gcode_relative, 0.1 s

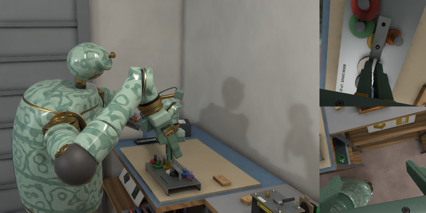R 399 -293 316, 39 14 -91, 34 -94 0, 110. L 420 148 102, 0 1 -100, 94 34 1, 5. Base. Camera 363 -1293 680, 1 97 -24, 100 -1 0

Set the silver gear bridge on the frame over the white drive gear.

T2 G91 G1 X0.1 Y0.0 Z-1.9 A0.0 B0.0 C0.0 S0.0
